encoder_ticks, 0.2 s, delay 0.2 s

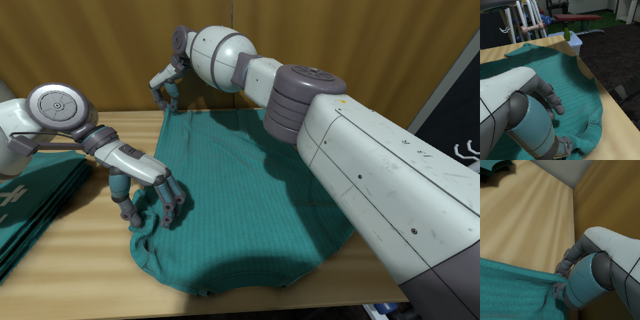R joints 122 -6 -80 32 103 -63 -44, 956 230 49, 3 0 -100, 24 97 0, 0, tips 23 51 151, 30 70 154, 6 67 153. L joints 105 66 -70 124 122 -75 -28, 480 173 56, -42 -1 -91, -2 100 0, 42, tips 21 -27 154, 30 -89 155, 6 -90 155. Torso joints 278. Base. Head -3 44. Camera 260 -4 430, 72 -4 -70, -5 -100 0
3441,1982,1137,2417,3219,1332,1545,0,23,51,151,30,70,154,6,67,153,3245,2800,1249,3457,3437,1195,1727,42,21,-27,154,30,-89,155,6,-90,155,278,0,0,2048,2014,2550

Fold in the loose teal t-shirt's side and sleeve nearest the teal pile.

3441,1981,1137,2415,3219,1332,1544,0,23,62,147,30,61,151,7,65,152,3264,2826,1277,3494,3411,1208,1726,42,21,-27,154,30,-88,155,6,-90,155,278,0,0,2048,2014,2550
